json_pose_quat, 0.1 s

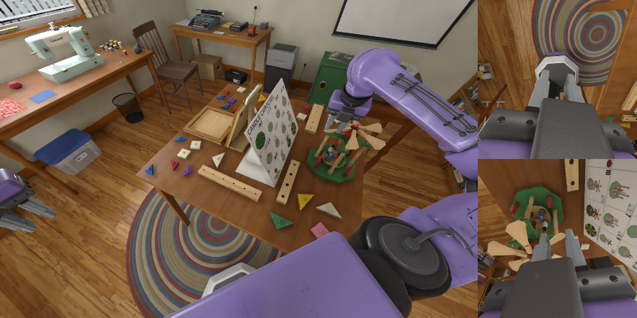R 387 -486 1049, 16 -17 -97, 75 66 1, 26. L 400 330 1051, 0 0 -100, 50 -87 0, 27. Base. Camera 107 -29 1428, 57 -24 -79, -39 -92 0
{"right": {"position": [0.387, -0.486, 1.049], "rotation": [0.108, 0.409, 0.905, -0.046], "gripper": 0.026}, "left": {"position": [0.400, 0.330, 1.051], "rotation": [0.001, -0.966, -0.258, 0.002], "gripper": 0.027}, "base": [0.000, 0.000, 0.000]}

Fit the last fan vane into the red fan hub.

{"right": {"position": [0.392, -0.426, 1.051], "rotation": [0.083, 0.410, 0.908, -0.037]}, "left": {"rotation": [0.000, -0.966, -0.258, 0.002]}}
